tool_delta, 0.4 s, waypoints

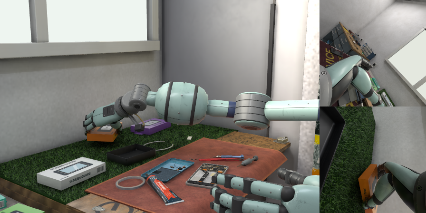R -180 304 1178, -10 64 76, -99 -2 -12, 83, tips 15 2 126, 20 104 122, 4 95 125, -13 99 121. L 124 185 463, -52 2 86, 85 9 51, 96, tips 15 12 123, 21 -106 124, 4 -106 125, -13 -107 122. Camera 344, 0 18 98, 100 1 0

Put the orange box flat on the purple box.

R485496481500500500486t502537497i501491502m500482499r500500500 L500500501
